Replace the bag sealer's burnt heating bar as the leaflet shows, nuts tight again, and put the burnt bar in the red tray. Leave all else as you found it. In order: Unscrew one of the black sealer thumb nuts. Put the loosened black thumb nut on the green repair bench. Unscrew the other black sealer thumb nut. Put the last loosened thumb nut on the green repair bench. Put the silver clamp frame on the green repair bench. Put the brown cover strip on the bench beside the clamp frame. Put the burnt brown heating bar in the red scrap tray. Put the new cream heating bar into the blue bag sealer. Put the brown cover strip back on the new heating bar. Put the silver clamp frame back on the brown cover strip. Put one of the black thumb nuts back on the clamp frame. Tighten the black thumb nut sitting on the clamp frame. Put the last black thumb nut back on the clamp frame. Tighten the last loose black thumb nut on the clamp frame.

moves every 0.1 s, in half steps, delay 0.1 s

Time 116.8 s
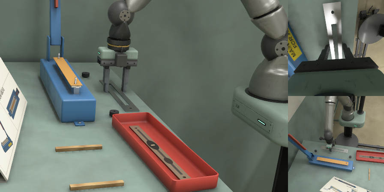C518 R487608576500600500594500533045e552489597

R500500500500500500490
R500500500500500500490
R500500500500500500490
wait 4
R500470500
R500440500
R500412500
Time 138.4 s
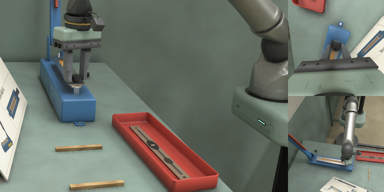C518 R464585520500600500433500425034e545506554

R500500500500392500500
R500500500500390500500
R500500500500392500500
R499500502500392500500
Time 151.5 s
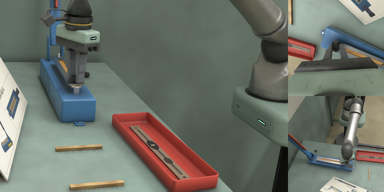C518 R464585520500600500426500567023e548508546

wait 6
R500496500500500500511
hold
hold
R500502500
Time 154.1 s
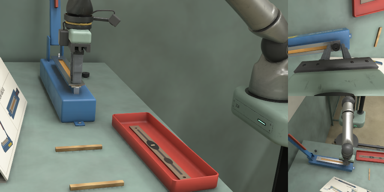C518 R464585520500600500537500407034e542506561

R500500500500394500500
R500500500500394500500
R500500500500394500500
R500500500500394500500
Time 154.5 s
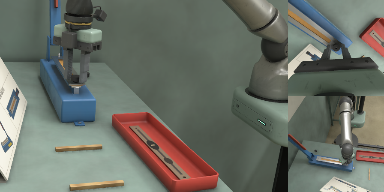C518 R464585520500600500593500463034e540506565

R500500500500410500500
R499502502500438500500
R500502500500466500500
R500500500500488500500
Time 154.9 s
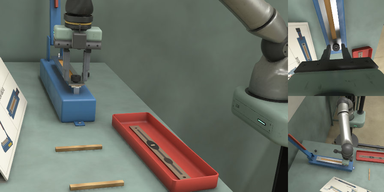C518 R464585520500600500596500528034e538507569

hold
hold
R500500500500500500466
hold
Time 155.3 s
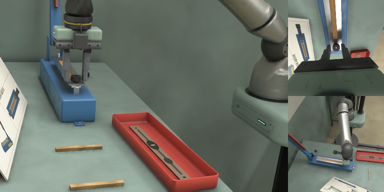C518 R464585520500600500594500533034e537508569

hold
hold
R498500499500510500500
R498500499500524500500
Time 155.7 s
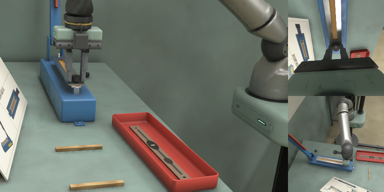C518 R464585520501600500594500533023e537508569

R498500499500548500500
R498500499500578500500
R498500499500598500500
R498500499500604500500
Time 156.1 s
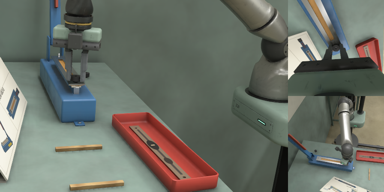C518 R464585520500600500600499497023e539507567

R498500499500604500500
R498500499500604500500
R498500499500604500500
R498500499500604500500
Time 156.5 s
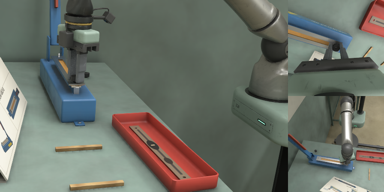C518 R464585520500600500569500427023e541506563

R498500499500604500500
R498500499500604500500
R498500499500604500500
R498500499500604500500
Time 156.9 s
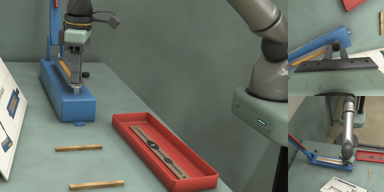C518 R464585520500600500487500401023e543506558

R498500499500606500500
R498500499500604500500
R498500499500604500500
R498500499500604500500
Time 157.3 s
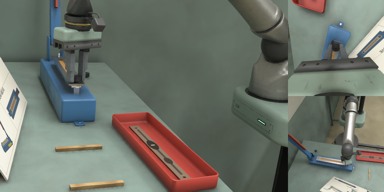C518 R464585520500600500427500432023e545506554

R500500500500604500500
R500500500500606500500
R500500500500582500500
R500500500500538500500
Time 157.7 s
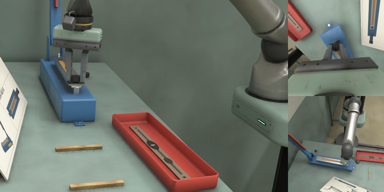C518 R464585520500600500400500505023e547507549

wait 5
R499502502
hold
hold
R499502502500502500519
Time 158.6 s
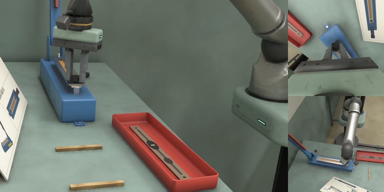C518 R464585520500600500402500520023e548507549

hold
hold
hold
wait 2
R501484498
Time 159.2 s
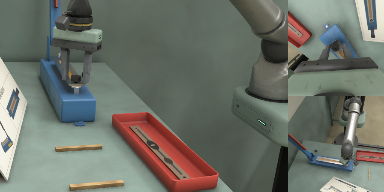C518 R463585520500600500402500521042e547507549

R501468503500498500500
R499458518500490500500
R497460537501480498500
R498474565500464500500
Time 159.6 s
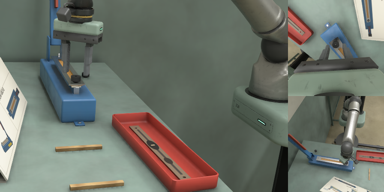C518 R464579522500600500402500518042e548505550

R498494589500448500500
R498500602500442500500
R496500605500440500500
R497498606500438500500
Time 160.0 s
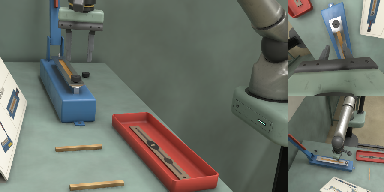C518 R463576540500600500401500483042e549498560

R496500608500436500500
R496500608501436498500
R496500608501438498500
R497500606500438500500
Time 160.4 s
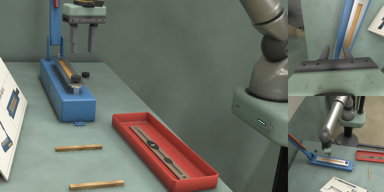C518 R462576564500600500421500439042e549494573

R496500608500438500500
R496500608500438500500
R496504608500438500500
R496522601500442500500
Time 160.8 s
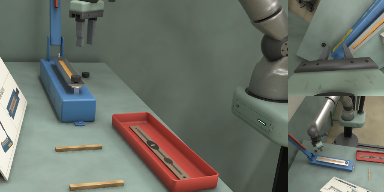C518 R462576588500600500458500409042e548492586

R497548588500450500500
R498576556502466501500
R499592527502484501500
R499586506500494500500
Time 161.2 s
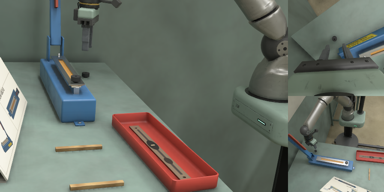C518 R461586607500600500493500400042e545495596

R501566503
R500534500
R501510498
hold
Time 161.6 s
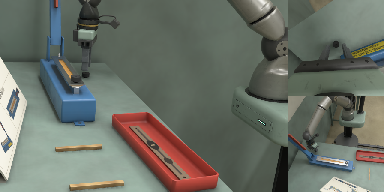C518 R461601608500600500496500400042e540500597

hold
R500510500
R502522501
R501530498
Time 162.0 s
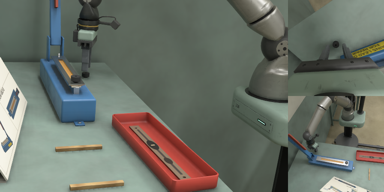C518 R461602608500600500496500400042e540500597

R501528498
R500518500
hold
hold
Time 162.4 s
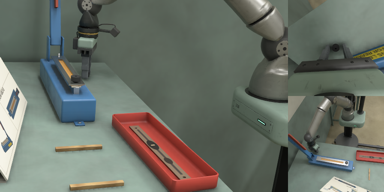C518 R461607607500600500496500400042e538502597

R500500500500500500460
R500500500500500500460
R500500500500500500463
hold
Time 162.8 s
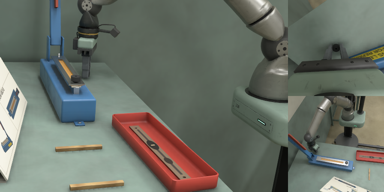C518 R461607608500600500496500400024e538502597

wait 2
R500468500
R500436500
R500410500
R499400497500498500500
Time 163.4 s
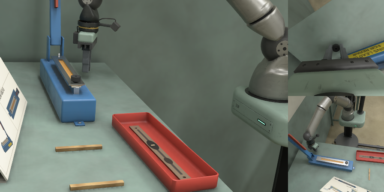C518 R461600608500600500496500400024e541499597

R497398480500482500500
R496410459501462498500
R492446429501438498500
R486478407500416500500
